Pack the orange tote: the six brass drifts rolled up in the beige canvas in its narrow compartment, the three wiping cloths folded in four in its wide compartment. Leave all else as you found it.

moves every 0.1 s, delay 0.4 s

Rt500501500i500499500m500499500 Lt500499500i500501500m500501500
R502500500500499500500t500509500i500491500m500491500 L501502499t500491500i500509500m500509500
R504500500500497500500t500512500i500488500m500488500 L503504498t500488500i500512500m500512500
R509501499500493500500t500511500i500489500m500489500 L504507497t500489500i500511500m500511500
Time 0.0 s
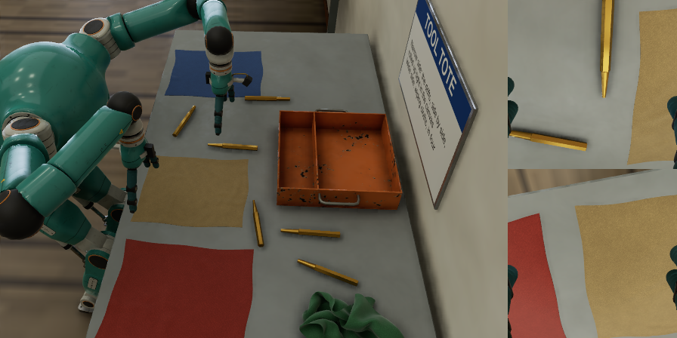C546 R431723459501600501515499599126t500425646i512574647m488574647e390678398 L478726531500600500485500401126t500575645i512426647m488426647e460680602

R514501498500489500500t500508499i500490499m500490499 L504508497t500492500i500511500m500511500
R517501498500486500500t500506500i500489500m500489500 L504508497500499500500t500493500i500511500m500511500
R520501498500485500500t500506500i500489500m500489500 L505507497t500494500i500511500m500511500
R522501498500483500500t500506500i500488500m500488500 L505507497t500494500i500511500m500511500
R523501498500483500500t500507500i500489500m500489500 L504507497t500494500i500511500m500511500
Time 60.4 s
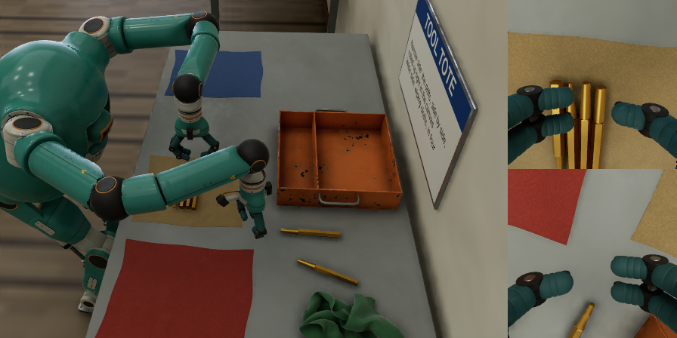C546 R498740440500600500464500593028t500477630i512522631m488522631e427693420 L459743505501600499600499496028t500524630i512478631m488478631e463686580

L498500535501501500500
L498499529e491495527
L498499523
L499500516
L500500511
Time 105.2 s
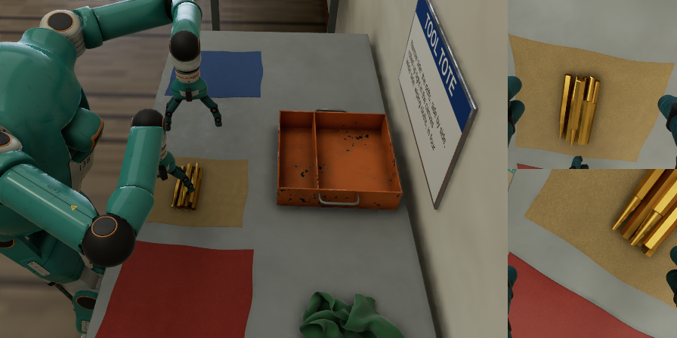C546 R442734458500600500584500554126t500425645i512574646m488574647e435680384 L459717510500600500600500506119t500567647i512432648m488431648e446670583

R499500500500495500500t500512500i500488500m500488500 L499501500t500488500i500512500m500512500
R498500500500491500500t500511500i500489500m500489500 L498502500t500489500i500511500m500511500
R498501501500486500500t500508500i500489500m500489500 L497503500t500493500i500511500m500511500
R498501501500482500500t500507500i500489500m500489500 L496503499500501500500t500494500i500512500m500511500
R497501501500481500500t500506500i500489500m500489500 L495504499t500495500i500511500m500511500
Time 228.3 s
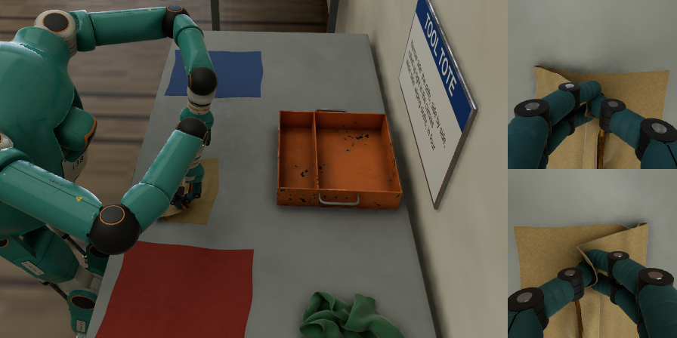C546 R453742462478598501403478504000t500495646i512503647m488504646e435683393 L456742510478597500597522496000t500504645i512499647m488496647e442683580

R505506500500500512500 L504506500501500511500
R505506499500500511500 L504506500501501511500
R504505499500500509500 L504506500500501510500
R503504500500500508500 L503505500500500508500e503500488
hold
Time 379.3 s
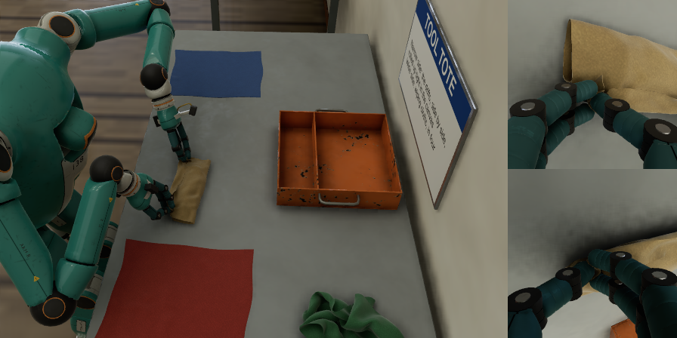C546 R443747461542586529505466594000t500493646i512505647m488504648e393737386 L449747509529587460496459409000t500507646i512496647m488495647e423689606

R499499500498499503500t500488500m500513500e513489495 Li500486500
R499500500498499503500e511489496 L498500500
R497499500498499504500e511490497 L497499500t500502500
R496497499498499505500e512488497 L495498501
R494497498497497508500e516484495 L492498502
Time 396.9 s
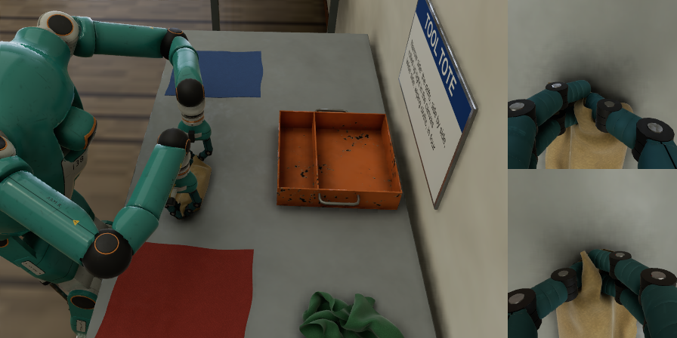C546 R454748459499600500401499511000t500490646i512504647m488508645e430696389 L460749507500600500599500489000t500500645i512490646m488488646e439700578

R499497500 L500496500
R499496500m500479489 L500496500
R500496500 L500496500
L500496500
hold
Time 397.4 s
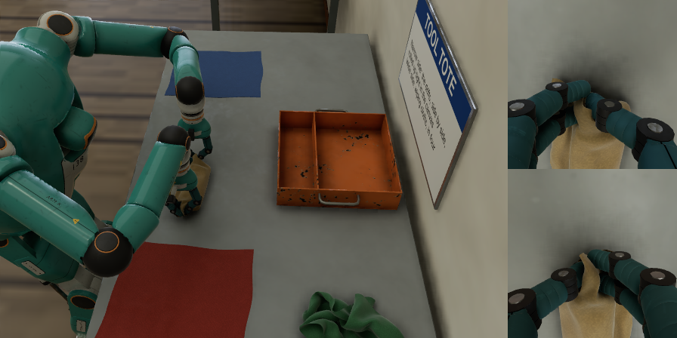C546 R454747459499600500401499511000t500490646i512504647m488507645e430695389 L460748507500600500599500489000t500500645i512490646m488488646e439699578

hold
hold
hold
hold
hold
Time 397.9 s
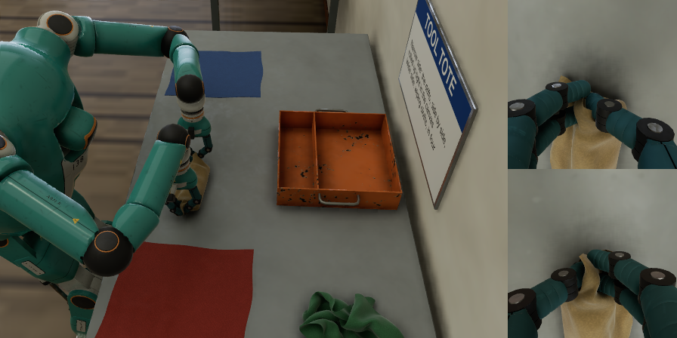C546 R454746459499600500401499511000t500490646i512504647m488507645e430695389 L460746507500600500599500489000t500500645i512490646m488488646e440698578

hold
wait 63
R500497500 L499497500
R500496500 L499496500
R500495500 L500495501
R499495500 L500495501
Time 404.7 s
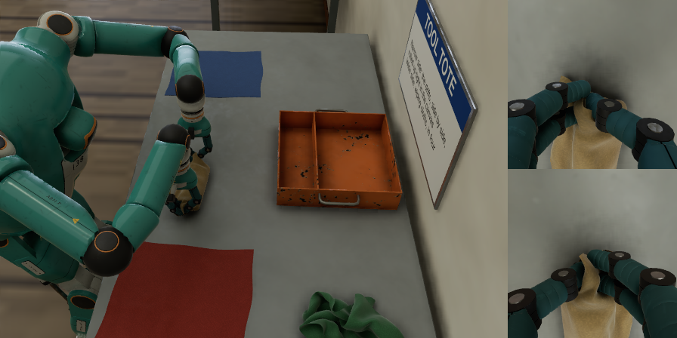C546 R454746459499600500401499511000t500490646i512504647m488507645e430695389 L460746507500600500599500489000t500500645i512490646m488488646e440698578

R499495500 L500495500
R500495500 L499495500
R500496499 L500495500
R500496499 L500495500
R499495500 L500495500
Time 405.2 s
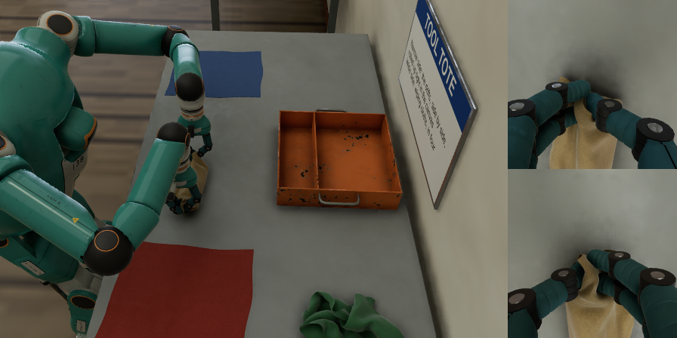C546 R454744459499600500401499511000t500490646i512504647m488507645e430694389 L460745507500600500599500489000t500500645i512490646m488488646e440697578

R500495500 L500495500
hold
hold
hold
L499498500
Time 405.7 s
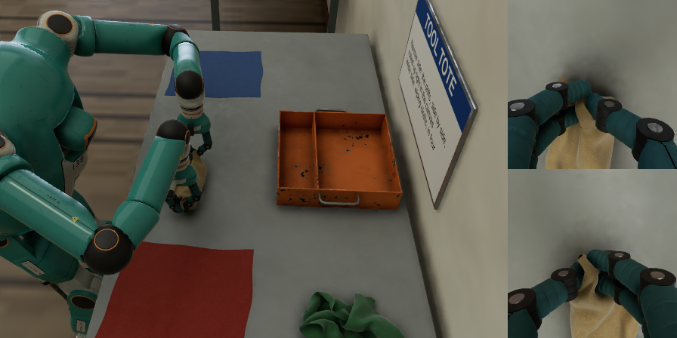C546 R454742459499600500401499511000t500490646i512504647m488507645e431693389 L460743507500600500599500489000t500500645i512491646m488488646e440697578

hold
R499498500
L500498501
hold
hold
hold
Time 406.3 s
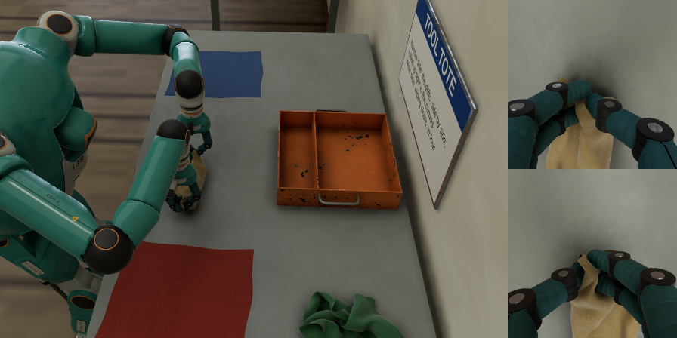C546 R454742459499600500401499511000t500490646i512504647m488507645e431693389 L460743507500600500599500489000t500500645i512491646m488488646e440696578

hold
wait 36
R500497499 L500496500e501495501
R500495499 L499495500e502491501
R500494500 L499494500e503489502
R499494500 L499494500e502489502
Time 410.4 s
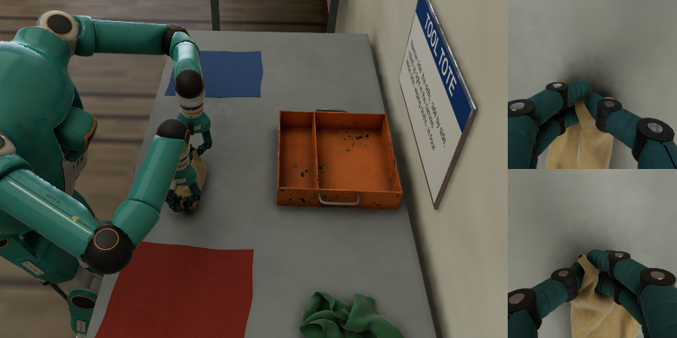C546 R454742459499600500401499511000t500490646i512504647m488507645e431693389 L460743507500600500599500489000t500500645i512491646m488488646e440696578

R499493500 L500493501e501492501
R500492500 L500493500e501494501
R500493500 L500494500
R500493499 L500494500
R500492499 L500493501
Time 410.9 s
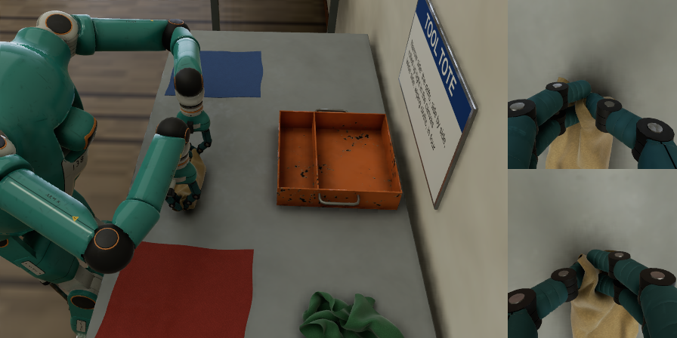C546 R454740459499600500401499511000t500490646i512504647m488507645e431693389 L460741507500600500599500489000t500500645i512491646m488488646e441692578

R500494500 L499495501
hold
R499498500
L500498500
hold
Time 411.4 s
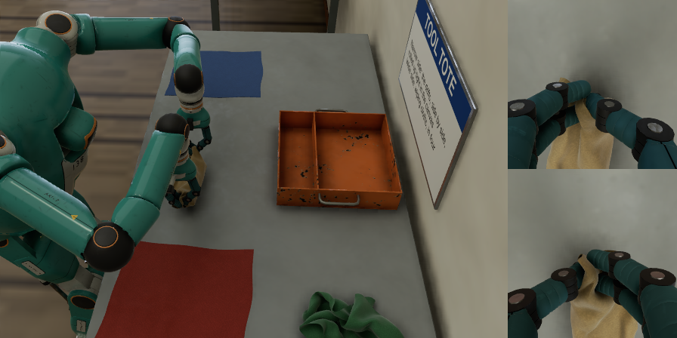C546 R454738459499600500401499511000t500490646i512504647m488507645e431691389 L460739507500600500599500489000t500500645i512491646m488488646e442690579

hold
hold
hold
B504503500
B512510500
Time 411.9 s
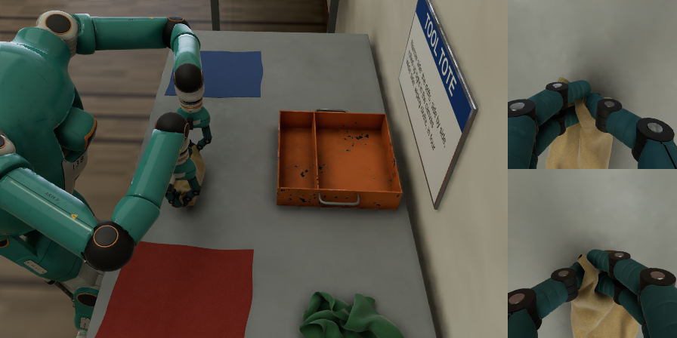C546 R454737459499600500401499511000t500490646i512504647m488507645e432691389 L460738507500600500599500489000t500500645i512491646m488488646e442690579

B523518500
B532524500
B538529500
B542532500
B543533500
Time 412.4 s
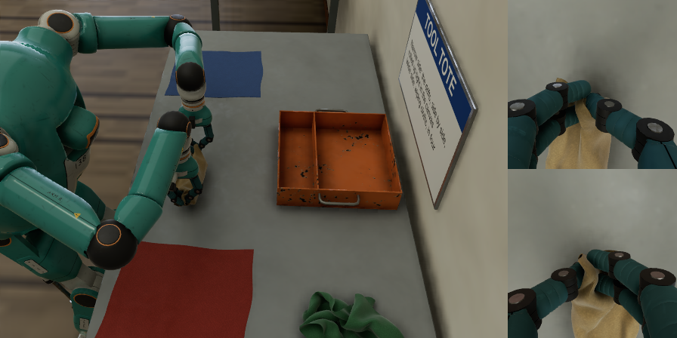C546 R456737461499600501401499511000t500490646i512504647m488507645e434691390 L462738509501600500599499489000t500500645i512491646m488488646e444690580

B542533500
B538530500
B533525500
B525519500
B516513500
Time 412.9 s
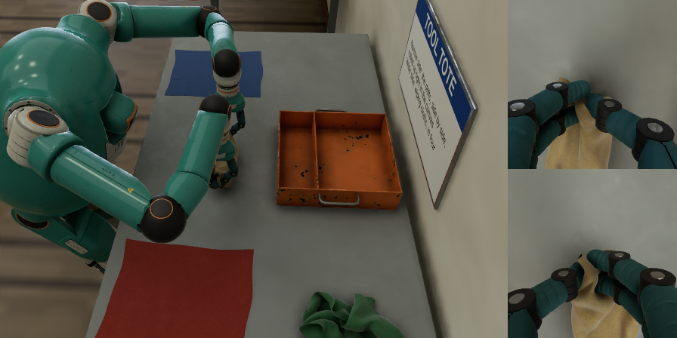C546 R479737477499600500401499511000t500490646i512504647m488506645e454691405 L485738525500600500599500489000t500500645i512491646m488488646e465690595

B507505500
hold
hold
hold
hold
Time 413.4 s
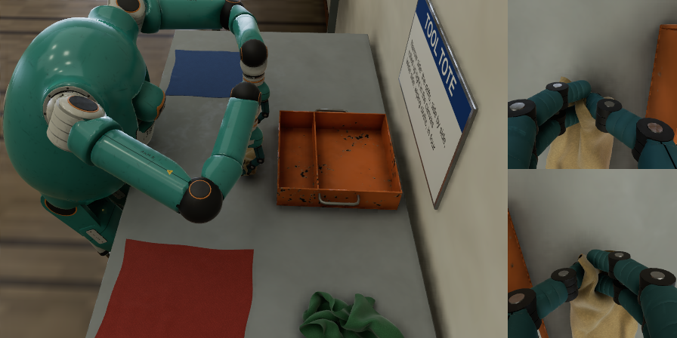C546 R494737488498600500401498511000t500490646i512504647m488506645e471691417 L500738535500600500599500489000t500500645i512491646m488488646e481690607

hold
hold
hold
hold
hold
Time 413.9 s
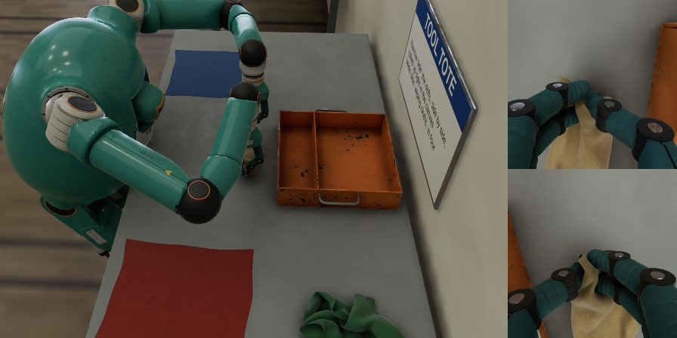C546 R493737487498600500401498511000t500490646i512504647m488506645e471691417 L499738535500600500599500489000t500500645i512491646m488488646e481690606

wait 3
R500495500 L500495500
R501492500 L501492500
R503487500e502487499 L502487500
R504484499500499500500e503479499 L502483500500499500500
R505479499e503479500 L503479500e503482500
R505478500e503484501 L504478501e503476501
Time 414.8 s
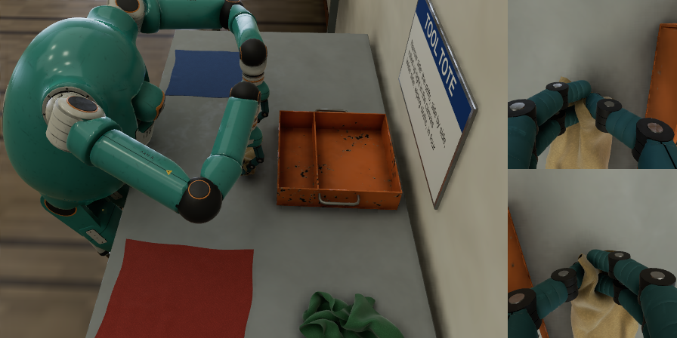C546 R493737487498600500401498511000t500490646i512504647m488506645e471691417 L499738535500600500599500489000t500500645i512491646m488488646e482690606

R507478500500499500500e503486502 L506477501500499500500e503478500
R511480500e503483502 L509479500
R515483499500499499500e503480503 L512482500500499500500
R518487499e503484504 L515486500500499500500
R521491499500499500500e504491506 L519490500500499500500
